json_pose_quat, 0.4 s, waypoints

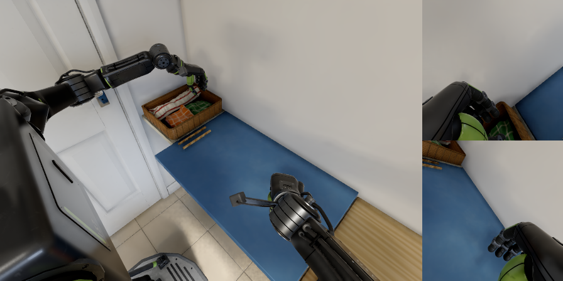R 460 -153 138, 12 7 -99, 84 53 14, 47, tips 15 16 125, 21 78 126, 4 78 126, -12 79 121, -28 81 109. L 615 356 187, 14 -1 -99, -99 8 -14, 24, tips 15 -27 125, 21 -66 125, 4 -67 125, -13 -68 122, -28 -69 110. Base. Camera 162 -265 669, 44 54 -72, 75 -66 -4
{"right": {"position": [0.460, -0.153, 0.138], "rotation": [0.036, 0.481, 0.874, 0.060], "gripper": 0.047, "thumb": [0.015, 0.016, 0.125], "index": [0.021, 0.078, 0.126], "middle": [0.004, 0.078, 0.126], "ring": [-0.012, 0.079, 0.121], "little": [-0.028, 0.081, 0.109]}, "left": {"position": [0.615, 0.356, 0.187], "rotation": [0.047, -0.677, 0.733, -0.051], "gripper": 0.024, "thumb": [0.015, -0.027, 0.125], "index": [0.021, -0.066, 0.125], "middle": [0.004, -0.067, 0.125], "ring": [-0.013, -0.068, 0.122], "little": [-0.028, -0.069, 0.110]}, "base": [0.000, 0.000, 0.000]}

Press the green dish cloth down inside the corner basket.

{"right": {"position": [0.455, -0.153, 0.149], "rotation": [0.037, 0.486, 0.871, 0.060], "gripper": 0.096, "thumb": [0.015, -0.012, 0.123], "index": [0.021, 0.106, 0.124], "middle": [0.004, 0.106, 0.125], "ring": [-0.012, 0.105, 0.122], "little": [-0.028, 0.104, 0.102]}, "left": {"position": [0.589, 0.311, 0.192], "rotation": [0.046, -0.664, 0.745, -0.052], "gripper": 0.096, "thumb": [0.015, 0.011, 0.123], "index": [0.021, -0.105, 0.124], "middle": [0.004, -0.105, 0.125], "ring": [-0.012, -0.102, 0.122], "little": [-0.028, -0.103, 0.102]}}
